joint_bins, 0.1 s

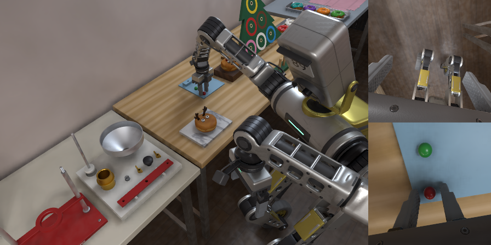R joints 139 35 112 100 41 42 -39, 174 -610 26, 0 0 -100, -90 -44 0, 32. L joints 135 39 -104 102 -53 98 -118, 374 153 282, 0 0 -100, 0 -100 0, 110. Torso joints 295. Base. Camera 610 500 909, -20 -71 -67, -93 35 -9

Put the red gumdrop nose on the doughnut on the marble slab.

128 128 128 128 128 128 128 75 128 128 128 128 128 128 128 255 128 128 128 128
